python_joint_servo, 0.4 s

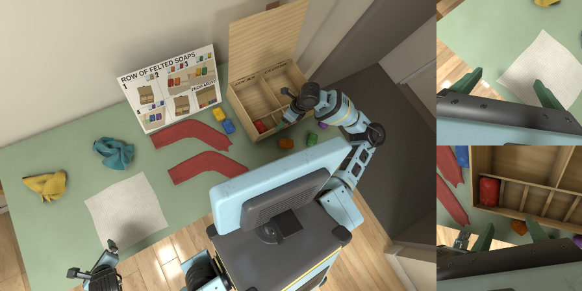R joints 126 72 -76 114 107 -101 23, 434 -347 977, -2 15 -99, 38 -91 -15, 66. L joints 143 123 -93 139 -107 87 -136, 306 545 937, 44 25 -86, 50 -86 0, 110. Torso joints 341. Base. Camera 268 181 1868, 21 -23 -95, -49 -87 10
right.servo_j([2.205, 1.255, -1.322, 1.989, 1.861, -1.765, 0.401])
right.gripper.move(0.066)
left.servo_j([2.501, 2.151, -1.615, 2.426, -1.875, 1.527, -2.379])
left.gripper.move(0.110)
torso.move(0.341)
base.move(0.000, 0.000, 0.000)

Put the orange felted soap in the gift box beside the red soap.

right.servo_j([2.192, 1.358, -1.297, 2.125, 1.837, -1.823, 0.160])
